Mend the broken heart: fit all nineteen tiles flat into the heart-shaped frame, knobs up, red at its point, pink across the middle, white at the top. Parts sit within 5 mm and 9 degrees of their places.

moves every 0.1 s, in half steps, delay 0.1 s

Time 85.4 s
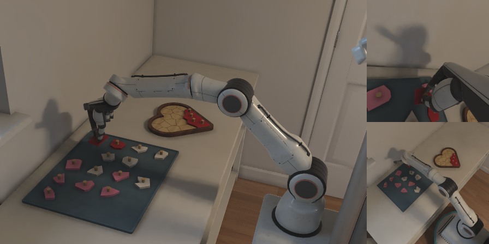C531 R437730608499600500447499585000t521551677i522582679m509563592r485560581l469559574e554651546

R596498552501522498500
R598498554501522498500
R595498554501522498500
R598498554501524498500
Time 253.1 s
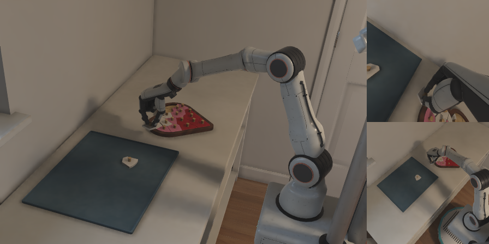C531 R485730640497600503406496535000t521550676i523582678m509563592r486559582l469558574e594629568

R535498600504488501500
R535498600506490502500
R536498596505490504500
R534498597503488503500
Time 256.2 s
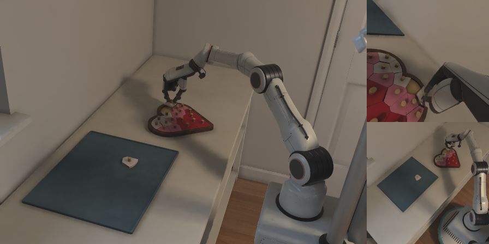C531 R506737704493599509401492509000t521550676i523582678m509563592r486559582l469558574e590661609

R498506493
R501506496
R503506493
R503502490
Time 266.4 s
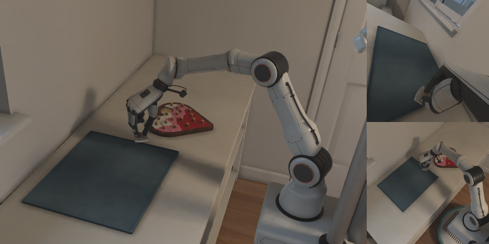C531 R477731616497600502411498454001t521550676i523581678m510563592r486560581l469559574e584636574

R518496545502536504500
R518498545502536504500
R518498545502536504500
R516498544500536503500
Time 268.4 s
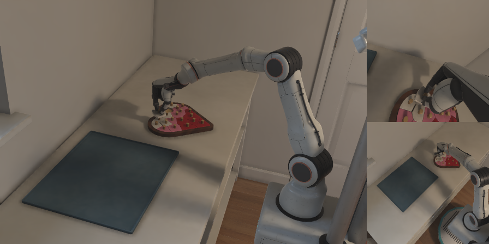C531 R493730667490599507440489580001t521550676i523581678m510563592r486560581l469559574e592631573

R518498545500536500500
R516496547500538503500
R516498547500538503500
R516498544500536503500
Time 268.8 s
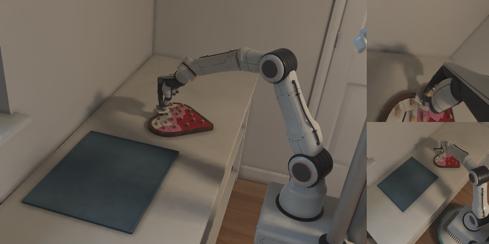C531 R496730677489599508465489593001t521550676i523581678m510563592r486560581l469559574e589634576

R516498547499536502500
R516498544499536502500
R516502541499536502500
R512514536499530502500
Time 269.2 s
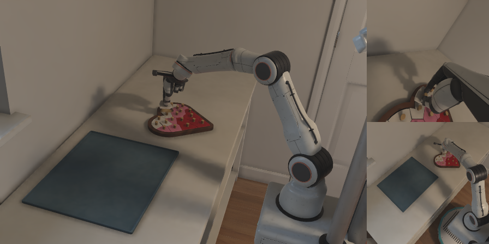C531 R499730688489599509491490599001t521550676i523581678m510563592r486560581l469559574e585638581

R510526526499522502500
R507530513
R502524504
R501514498
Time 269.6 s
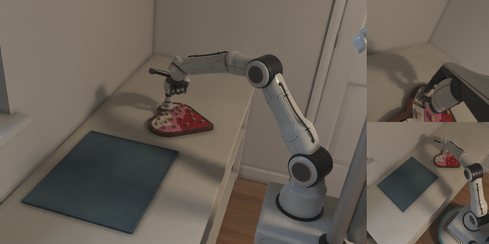C531 R501735694488599509508492599001t521550676i523581678m510563592r486560581l469559574e581643585

hold
hold
hold
hold
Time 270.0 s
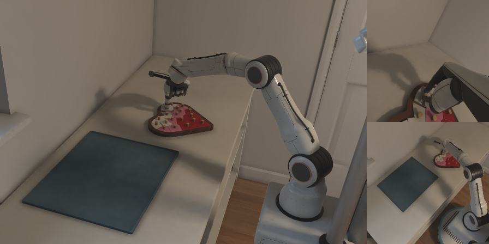C531 R501737694489599510508491599001t521550676i523581678m510563592r486560581l469559574e581644585

hold
hold
hold
R501496498
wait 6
R503500500504506501500
R503502500509508502500
R501506498
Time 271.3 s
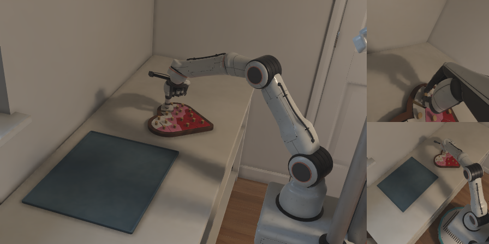C531 R502737694488599512511489599001t521550676i523581678m510563592r486560581l469559574e581644585

R503506497502502501500
R505506494
R506502492
R505500497495500496500
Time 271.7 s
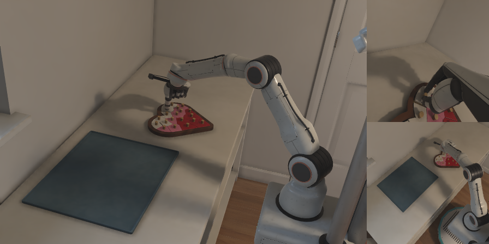C531 R502739694488598514512488598001t521550676i523581678m510563592r486560581l469559574e580644585

R502504501492500494500
R499508504491500492500
R499508504489500491500
R500508503489500491500
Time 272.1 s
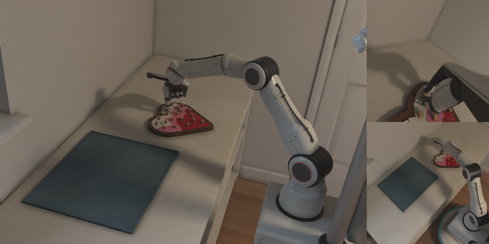C531 R502739694492599509512492599001t522549676i523580678m510563592r486560581l469559574e579646586

R499512502492500494500
R500512500495500496500
Rt501509498i500498499
hold
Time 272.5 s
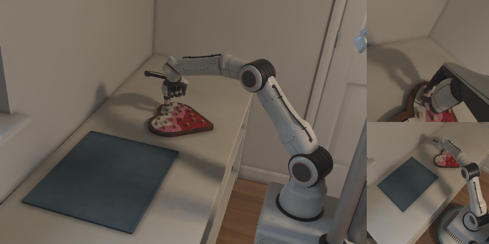C531 R501739694496600505512496599001t521548677i523579678m510563592r486560581l469559574e577649588

hold
R503498500
R503484500
R501466498498500499500
R499454492498500499500
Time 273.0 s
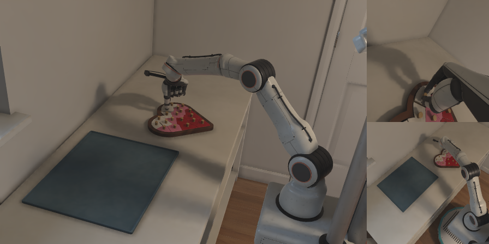C531 R502738694496600504512496599001t522550677i523581678m510563592r486560581l469559574e577649588

R489460463
R479476434
R469488411
R466494403498500499500
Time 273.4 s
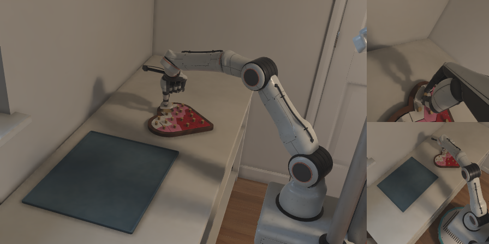C531 R499731687497600503512497599000t522550676i523581678m510563592r486560581l469559574e578645584

R465498397
R467498398
R465498397497498497500
R464498399
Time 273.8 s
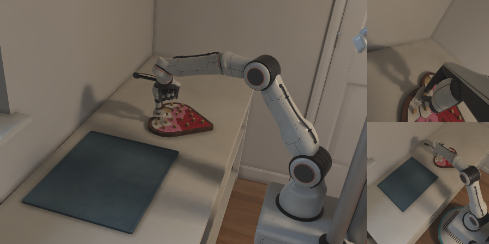C531 R492731668497600503512497599000t522550676i523581678m510563592r486560581l469559574e577640574

R464500399
R467498398
R465498397
R465500397497500497500
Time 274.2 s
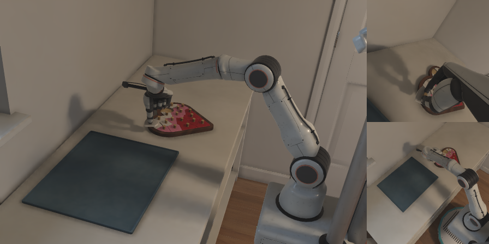C531 R484730643498600503511497599000t522550676i523581678m510563592r486560581l469559574e576637565

R465500400
R466500403
R470506414
R476514431
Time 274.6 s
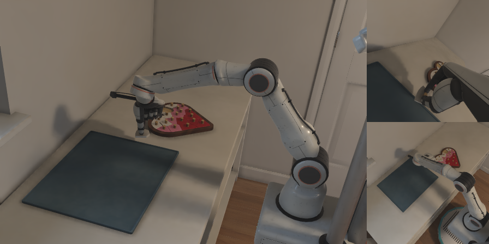C531 R476730621499600503511497599000t522550676i523581678m510563592r486560581l469559574e573637557

R486524460496500499500
R495530483
R501532498
R502530501
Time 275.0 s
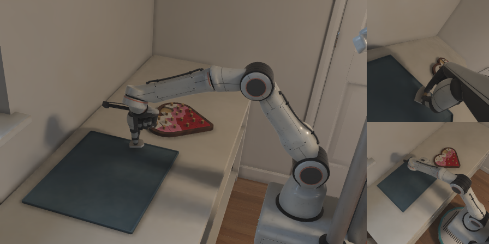C531 R472736610500600502512498599000t522550676i523581678m510563592r486560581l469559574e570639554

R503526503t500506498i501495499
R504520501
R503510500
hold
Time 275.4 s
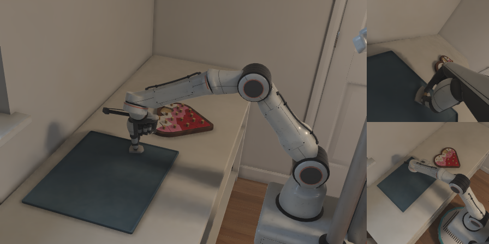C531 R472742610499600501511499599000t521551676i523581678m510563592r486560581l469559574e568641555

hold
Rt500504499i500496499
R502500501t500501500i500499500
Rt500499500i500501500
R503498500t500499500i500501500
R503490500498500499500t500498500i500502500
R501478498i500502500
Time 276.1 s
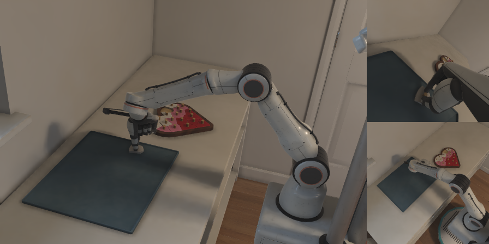C531 R472741610499600501511499599002t521549676i523583678m510563592r486560581l469559574e568641555

R500464500i500502500
R502456501i499502500m500500503r500499503l501498503
R503464500i499502500r501496505l501497505
R501476498m499499510r500498508l501498508
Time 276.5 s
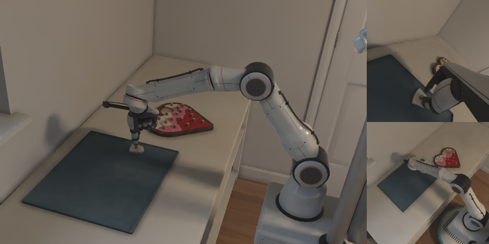C531 R472734610500600501511499599005t521548676i522585678m510563593r486559583l470557575e570639554

R501488498r500499506l500499506
Rm499501505r500501505l500500505
Rm500500503r500500503
Rm500500503r500500503l501500502
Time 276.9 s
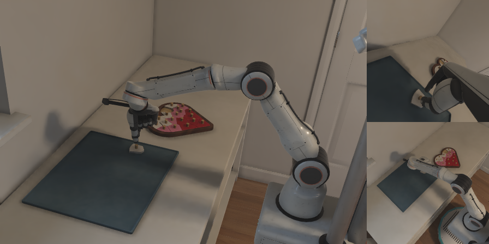C531 R472732610500600500511500599005t521548676i522586678m509562602r486557591l469556583e571639554

hold
Rm500500502
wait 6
R503498503
hold
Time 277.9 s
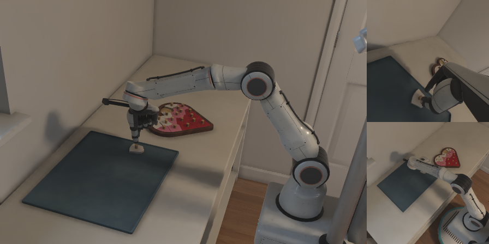C531 R472732610500600501511500599005t521548676i522586678m509562605r486557594l470556585e571639554

hold
R501498498
hold
hold
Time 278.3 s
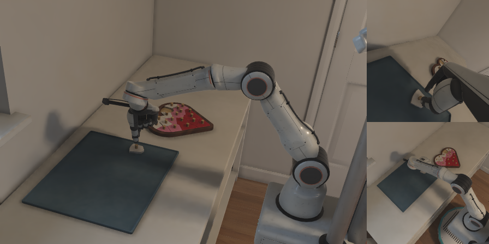C531 R472732610500600500511500599005t521548676i522586678m509562605r486557594l470556585e571639554

R503512500
R504526498498500499500
R504534498
R503532500
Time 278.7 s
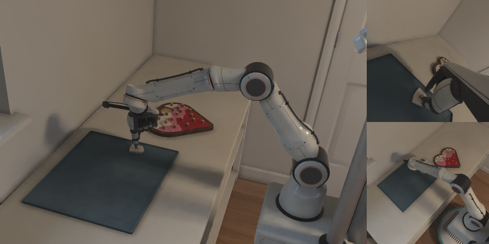C531 R473736610501600500511500599005t521548676i522586678m509562605r486557594l470556585e570639554

R503528500
R503522500
R501512498
hold
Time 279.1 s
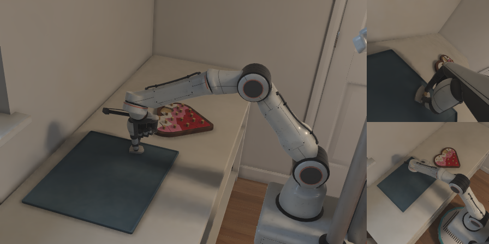C531 R473742610500600500511500599004t521548676i522586678m509562605r486557594l470556585e568641555

hold
R503502500t500502500i500497500
Rt501504500i501495500
Ri501494500
Rt500499500i501494500
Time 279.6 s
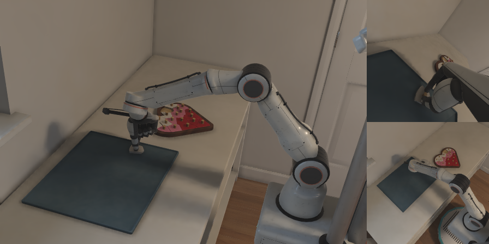C531 R473741610500600500511500599001t521550677i522583679m509562605r486557594l470556585e568641555

Rt500501500i500497500
Rt501505499i501495498m500500499r500500499l500500499
R501502498t501508498i501494497m500499495r500500496l500500496
R501494498l501500496
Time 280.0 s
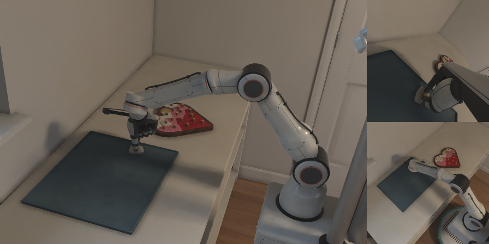C531 R473741610500600500511500599001t521550677i523581679m509562605r486557593l470556584e568641555

R503482500t501508498i501493498m500500495r500500496l501501496
R503462500m500500495r500500496l501501496
R502450501r500500496
R502454501m500500496r500501496l500501497
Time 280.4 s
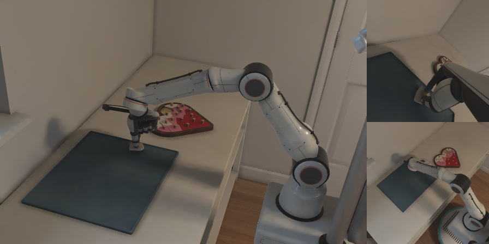C531 R473736610500600500511500599000t521550677i523581678m509562598r486557587l470557578e569640555

R502466501m500500496r500501497l500501497
R503482500
R503494500m500501497r499502498l500501498
hold
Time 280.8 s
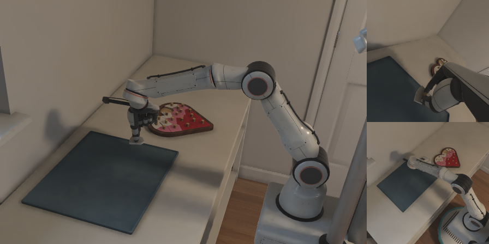C531 R473731610500600500511500599000t521550677i523581678m509562594r486558583l470558575e571638554

hold
R507498513500500503500
R513498531r500501499
R523498557501502506500
R531498576501502506500
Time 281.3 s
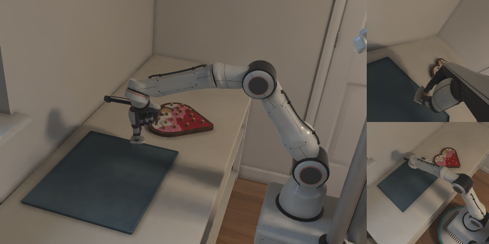C531 R474731613499600500511500599000t521550677i523581678m509563592r486559582l469558574e572638555

R535496590501502506500
R537496597501504506500
R539496601501504506500
R537496600501504506500
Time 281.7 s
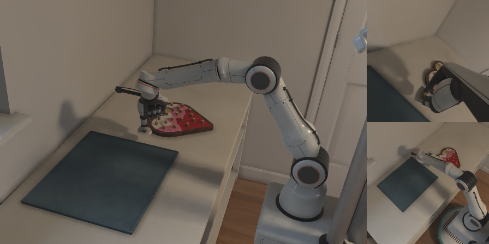C531 R481731632495600500513501599000t521550677i523581678m509563592r486560582l469558574e576636562

R539496601502504504500
R539498598503504505500
R539498598503504505500
R539496601503502505500
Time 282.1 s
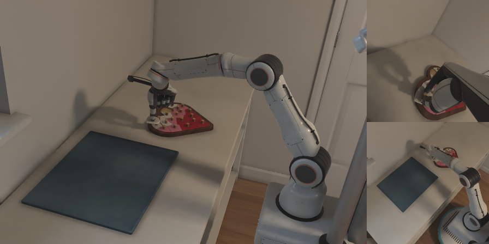C531 R488730654492600500516502599000t521550677i523581678m509563592r486560582l469558574e578637570

R539498601501502506500
R537498600501504506500
R536498596503504505500
R535502590503504505500
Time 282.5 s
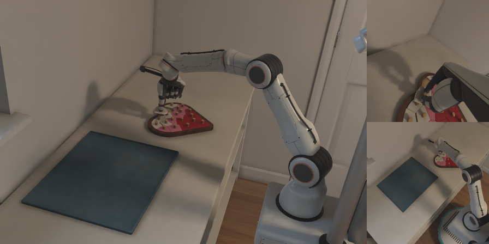C531 R496730677488599499518503598000t521550677i523581678m509563592r486560582l469558574e580641579

R530514574
R520524552502502501500
R510528526
R503524505
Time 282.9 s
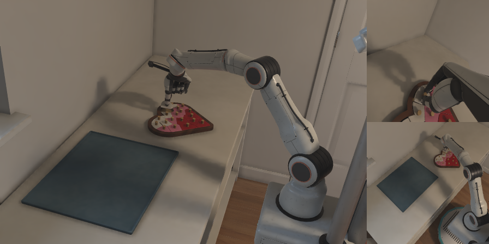C531 R502733693486599500520503598000t521550677i523581678m509563592r486560582l469558574e580646588

R501512496
hold
R500498497
hold
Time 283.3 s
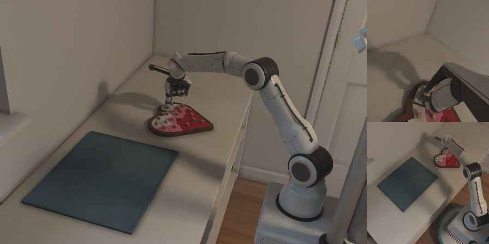C531 R503737694486599500520502598000t521550677i523581678m509563592r486560582l469558574e580647588

hold
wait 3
R500496497
hold
hold
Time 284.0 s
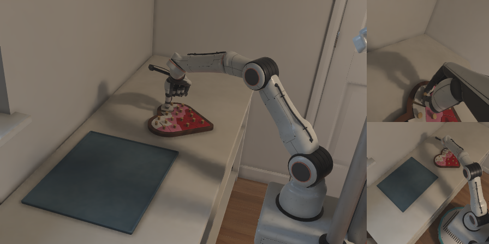C531 R502737694486599501520502598000t521550677i523581678m509563592r486560582l469558574e579647588

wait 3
R501498498
hold
hold
R501500498505498504500
R503502497508496506500
R504504495
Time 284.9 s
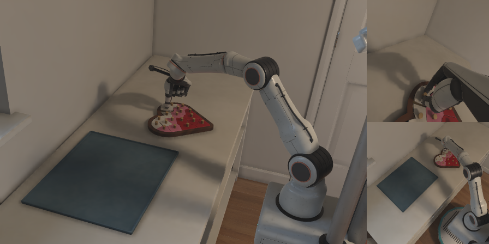C531 R502738694485599503519500598000t521550677i523581678m509563592r486560582l469558574e580647588

R503506497
R505506497
R509504495
R505502497498500496500
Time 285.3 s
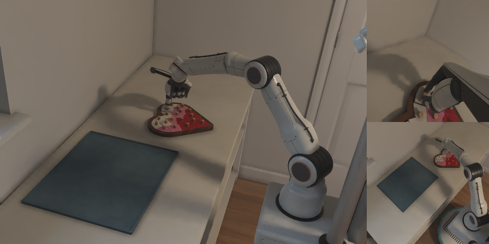C531 R503739694484599504518499598000t522550677i523581678m509563592r486560582l469558574e581645587

R500504500498500490500
R494504501497500487500t500503499
R493506499497500487500
R493508499496500489500t502503499
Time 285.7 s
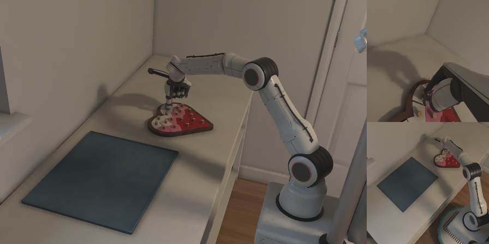C531 R503739694490600502518499598000t520554676i524576677m509563592r486560582l469558574e579647588

R494510498498500490500
Rt503504499
hold
hold
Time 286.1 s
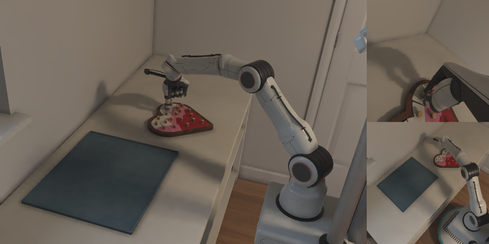C531 R502739694496600502518499598000t520554676i524575677m509563592r486560582l469558574e576651589

R497500497497500497500t502502500i500499500
R497488497497500495500t500500499i500500501
R498464499499500494500t500499500i500501500
R498442499501500496500t500498500i500501499
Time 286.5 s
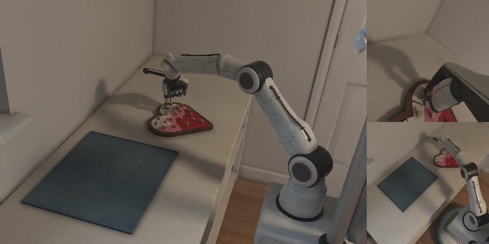C531 R502738694498600500518500598000t520554675i524576678m509563592r486560582l469558574e575652590

R501434498500500497500t500495501i499506500m500500503r500499503l500499502
R501444498i499508501m500501505r500500505l500500504
R501458498t501496501i499507501m500500506r500499506l500499505
R501474498i499504501m500501505r500500505l500500504
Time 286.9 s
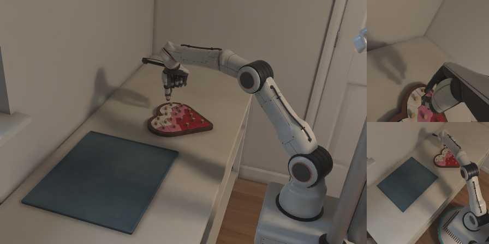C531 R502725694500600500518500598002t520549676i523582677m509563596r486559586l469558577e576651589

R501486498i499502501m500500503
Rm499500503r500500503l500500502
Ri500501500m499500503r500500503l500500502
Rm500500503
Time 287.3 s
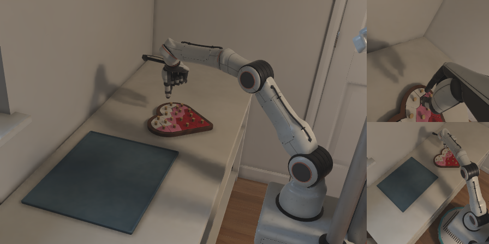C531 R502723694500600500518500598005t521548677i522585678m509563601r486559590l469558581e576650589

Rm500500502r500499502l501499502
Rm500499502
Rr500499501
Rm500499502r500499501l501499501
hold
Rl501499501
hold
R503500497
R511506493500498500500
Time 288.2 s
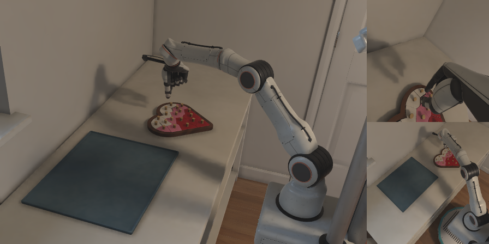C531 R502723694500600500518500598005t521548677i522586678m509562605r486557594l470555584e576650589

R519512489
R516518490
R508522493
R504514495
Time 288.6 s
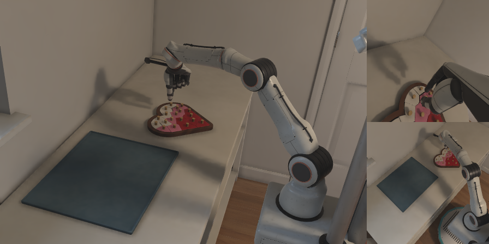C531 R504725693500600500517500598005t521548677i522586678m509562605r486557594l470555584e578648587

hold
hold
R501498498
hold
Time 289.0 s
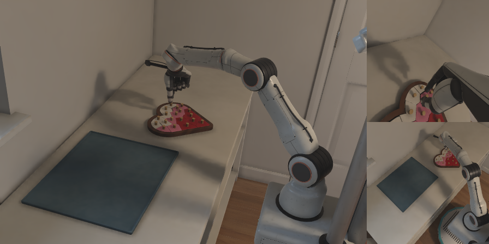C531 R505728692500600500517500598005t521548677i522586678m509562605r486557594l470555584e578648587

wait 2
R492508501500498500500
R483518505
R479530504
R479534504
